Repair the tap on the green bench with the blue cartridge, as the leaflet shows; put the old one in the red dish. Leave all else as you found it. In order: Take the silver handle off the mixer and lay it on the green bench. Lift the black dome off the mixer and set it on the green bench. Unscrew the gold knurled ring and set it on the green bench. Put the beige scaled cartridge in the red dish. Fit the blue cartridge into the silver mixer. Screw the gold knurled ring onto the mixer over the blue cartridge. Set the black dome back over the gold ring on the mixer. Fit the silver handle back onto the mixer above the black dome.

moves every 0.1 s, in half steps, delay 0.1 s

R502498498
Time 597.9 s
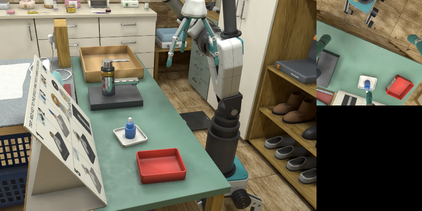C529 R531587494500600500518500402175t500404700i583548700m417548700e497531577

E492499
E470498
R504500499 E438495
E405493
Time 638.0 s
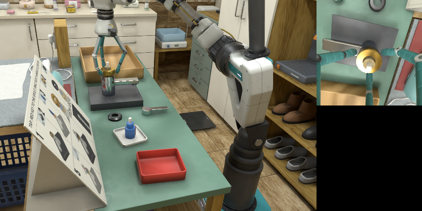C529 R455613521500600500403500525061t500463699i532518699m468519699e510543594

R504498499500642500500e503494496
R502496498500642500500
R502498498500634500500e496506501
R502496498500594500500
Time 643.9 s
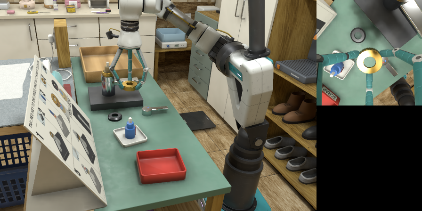C529 R481618488499600501584500555048t500471698i526515698m473516699e494553577

R526624470
R515614483
R510596492
R507566497e489534506
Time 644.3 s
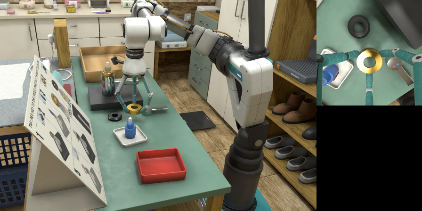C529 R484638484500600501583500555048t500471698i526515698m473516699e488563575

R504542499
R502518498
hold
hold
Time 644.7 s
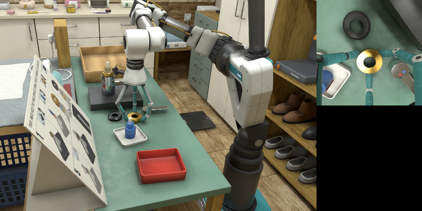C529 R484644484500600500583500555048t500471698i526515698m473516699e488565575

hold
R502500498t500512498i482491495m518491495
Rt500501500i500500501m500500501
R502500498500502500500t500499500i501500500m499500500
R502496498t500499500i501500500m499501500
R502478498500500500500t500498500i501501500m499501500
R502452498500500500500t500498500i501501500m498501500
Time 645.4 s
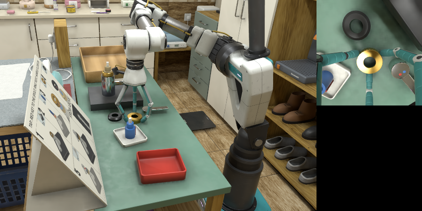C529 R484644484500600500584500555053t500468698i529516699m471517699e488565575

R500416502500508500500t500495500i504503500m496502500
R497390506500520500500t500495500i504502500e523448506
R489376516500532500500t500496501e534438516
R478374529500542500500
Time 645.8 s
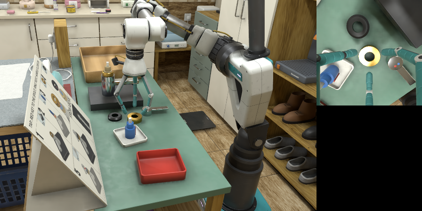C529 R484630485500600500587500549062t500463699i533519699m468519699e491557576

R465382544502550500500m499500500
R453392558502556500500
R444404573502560500500e538470546
R435418586500562500500
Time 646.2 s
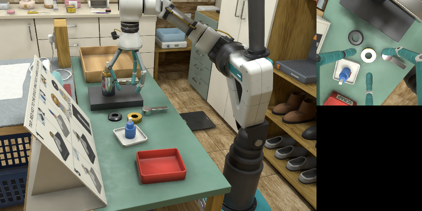C529 R477611493500600500598500521064t500462699i533519699m467519699e498550582

R425436596500560500500
R420452601500558500500
R418470601502552500500e521508542
R426486594502544500500
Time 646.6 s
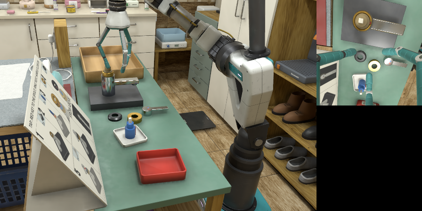C529 R464600509501600499599499486064t500462699i533519699m467519699e503550591

R446518569502530502500
R470548541502516502500
R487562516
R497554504
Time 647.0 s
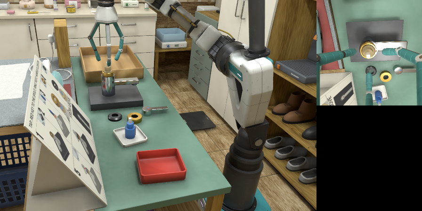C529 R455604521500600499595500470064t500462699i533519699m467519699e503554596

R502534498
hold
hold
hold
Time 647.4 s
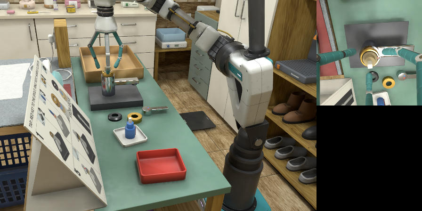C529 R455610521500600500595500469064t500462699i533519699m467519699e503556597

R502498498
hold
Rt500505500i496498500m504498500
Rt500511500i491495500m509495500
Rt500512500i490494500m510494500
Rt500512500i490494500m510494500
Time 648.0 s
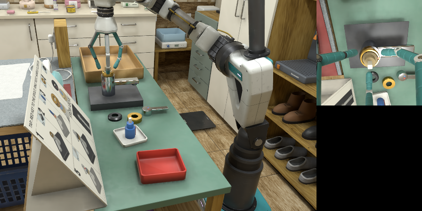C529 R455610521500600500595500470049t500470699i527516699m473515699e503556597

Rt500512500i490494500m510495500
Rt500512500i490495500m510495500
Rt500505500i490495500m510494500
Ri501500500m499500500
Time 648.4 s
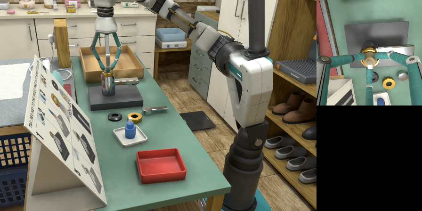C529 R455610521500600500595500470021t500485700i515509699m485509700e503556597

Rt500506497i493496497m507496497
Rt500513495i486492494m515492494
Rt500517494i479488492m521488492
Rt500515495i480488492m520488492
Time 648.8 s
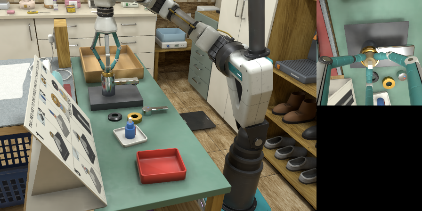C529 R455610521500600500595500470019t500487698i515508699m486509699e503556597

R502488498e503490496
R502470498e503484493
R505448495
R506430491500502500500
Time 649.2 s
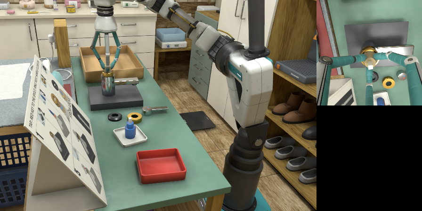C529 R455608521500600500595500470018t500487698i514508699m486508699e504554596

R518436471
R536458438500504500500e493468460
R555484400500504500500e487470449
R568504376500506500500e482468434
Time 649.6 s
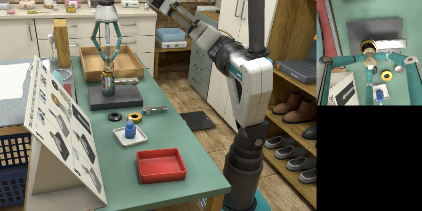C529 R458599515500600500595500468018t500487698i514508699m486508699e503548590

R576516366500508500500e479470425
R577520362500510500500e479472417
R579522362500510500500i479489491m520489491e480474411
R579524362500510500500e481476403
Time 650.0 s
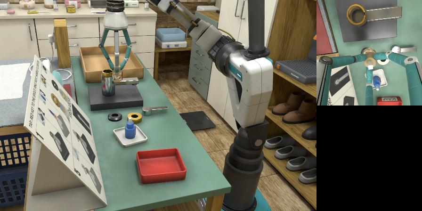C529 R470602492500600501593501464018t500487698i514508699m486508699e500542575

R579526362498512500500e485476395
R579528362498512500500e488480390
R578528364498512500500e492484389
R576530364498510500500e497488384
